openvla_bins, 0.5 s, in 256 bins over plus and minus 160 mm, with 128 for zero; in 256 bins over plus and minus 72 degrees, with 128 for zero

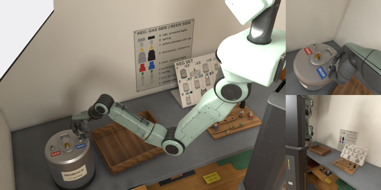R -302 198 1481, -13 87 47, -78 -38 50, 0, tips 22 41 129, 25 68 130, 8 53 82, -13 50 72. Base. Camera 2115, -3 -77 -64

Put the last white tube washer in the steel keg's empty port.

128 137 134 120 124 133 0 128 128 128 128 128 128 128 128 128 128 128 128 128 128 128
